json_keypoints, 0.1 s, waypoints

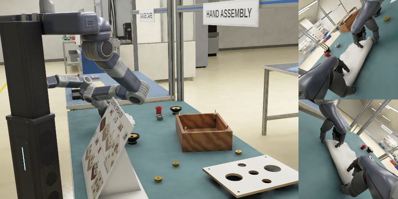R 440 32 840, 14 -1 -99, 98 -14 14, 31, tips 13 12 125, 15 72 126, 7 44 74, -10 40 66, -22 39 60. L 547 138 840, 3 -13 -99, -20 97 -14, 30, tips 14 -13 125, 15 -72 126, 6 -44 74, -10 -40 66, -21 -39 60. Base. Camera -1012 -1096 1412, 83 50 -24, 51 -86 -4
{"right": {"points": [423.5, 33.4, 958.5, 414.9, 35.4, 836.2, 464.7, 28.2, 843.0], "thumb": [13.3, 12.2, 124.6], "index": [15.1, 72.4, 125.6], "middle": [6.6, 43.5, 74.2], "ring": [-10.2, 40.2, 66.4], "little": [-21.5, 38.9, 59.7]}, "left": {"points": [542.9, 154.6, 958.5, 542.1, 162.6, 836.2, 552.0, 114.2, 843.2], "thumb": [14.4, -12.8, 124.6], "index": [15.2, -72.0, 125.8], "middle": [6.4, -43.6, 74.3], "ring": [-9.9, -40.2, 66.1], "little": [-21.0, -39.0, 59.5]}, "base": [0.0, 0.0, 0.000]}

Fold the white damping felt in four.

{"right": {"points": [428.5, 31.1, 954.3, 428.5, 31.3, 832.9, 464.1, 26.1, 838.3], "thumb": [15.3, 14.3, 124.6], "index": [15.1, 66.4, 125.6], "middle": [6.5, 43.7, 73.9], "ring": [-10.4, 40.2, 66.1], "little": [-21.0, 39.0, 59.1]}, "left": {"points": [544.3, 149.5, 956.4, 544.9, 149.2, 835.1, 551.8, 115.3, 840.3], "thumb": [15.4, -13.8, 124.6], "index": [15.2, -65.5, 125.8], "middle": [6.3, -43.6, 74.5], "ring": [-10.0, -41.1, 66.0], "little": [-20.7, -38.9, 59.6]}, "base": [0.1, -0.1, -0.001]}
